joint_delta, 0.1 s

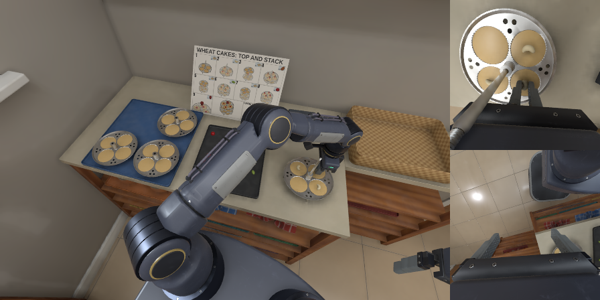R joints 8 -20 -3 126 -22 71 -4, 243 -316 266, 0 0 -100, 0 100 0, 110. L joints -24 79 12 49 -33 66 -30, 569 -104 43, 0 0 -100, 96 27 0, 13. Torso joints 515. Base. Head 27 54. Camera 38 32 739, 52 27 -81, 45 -89 0

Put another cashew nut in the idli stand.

L501504501498498499490515
